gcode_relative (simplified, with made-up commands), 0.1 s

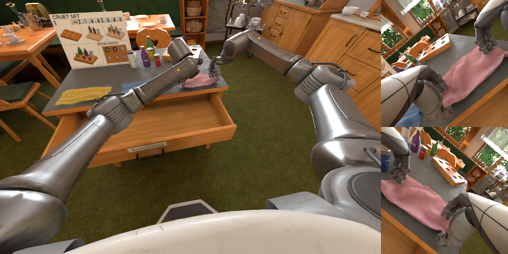R 786 -265 839, 1 0 -100, 99 13 1, 43, tips 14 22 134, 25 81 135, 7 81 136, -11 81 132. L 771 -80 838, 1 0 -100, -100 2 -1, 42, tips 14 -22 134, 25 -80 136, 7 -82 135, -11 -82 131. Base. Camera 131 -15 1252, 61 -10 -79, -17 -99 0

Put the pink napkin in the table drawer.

T1 G91 G1 X-0.1 Y0.1 Z-3.3 A0.0 B0.0 C0.0 S43.0
T1 M100 (index) 0.0 -1.3 0.0
T1 M100 (middle) 0.0 -1.2 0.0
T2 G91 G1 X-0.1 Y0.6 Z-3.3 A0.0 B0.0 C0.0 S42.7
T2 M100 (thumb) 0.5 1.2 0.1
